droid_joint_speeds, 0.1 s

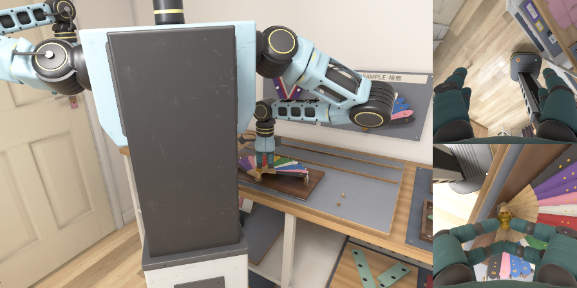R joints -35 59 -6 139 41 -84 59, 243 -275 849, 0 1 -100, 96 -27 -1, 12, tips 19 -14 108, 19 14 109, -19 4 107, -19 -6 107. L joints 147 76 -126 123 -69 101 -45, 362 307 1166, 0 0 -100, 0 -100 0, 112, tips 19 66 131, 19 -66 131, -19 -66 131, -19 66 131. Torso joints 769. Base. Camera -574 8 1322, 91 -13 -40, -16 -99 -5

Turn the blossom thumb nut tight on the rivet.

[-0.14, -0.75, 0.17, 0.06, -0.40, -0.33, 1.52, 1.00, 0.000, 0.000, 0.000, 0.000, 0.000, 0.000, 0.000, 0.000, 0.000, 0.000, 0.000, 0.000, 0.00, 0.00, 0.00, 0.00, 0.00, 0.00, 0.00, 0.00, 0.000, 0.000, 0.000, 0.000, 0.000, 0.000, 0.000, 0.000, 0.000, 0.000, 0.000, 0.000, 0.000, 0.000, 0.000, 0.00]
